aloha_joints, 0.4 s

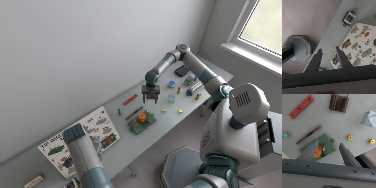R joints 100 44 -96 118 -84 87 -36, 528 -199 152, 0 0 -100, -94 -34 -1, 79. L joints 129 42 -123 86 -62 88 134, 640 337 311, -1 0 -100, 99 16 -1, 50. Torso joints 656. Base. Camera 337 461 1077, 24 -59 -77, -93 -36 -1
[2.252, 0.734, -2.148, 1.498, -1.080, 1.537, 2.345, 0.39, 1.745, 0.769, -1.679, 2.065, -1.463, 1.517, -0.634, 0.61, 0.656, 0.000, 0.000, 0.000]

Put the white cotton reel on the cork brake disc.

[2.252, 0.733, -2.148, 1.496, -1.080, 1.537, 2.345, 0.39, 1.763, 1.059, -1.691, 2.149, -1.469, 1.561, -0.767, 0.61, 0.656, 0.000, 0.000, 0.000]
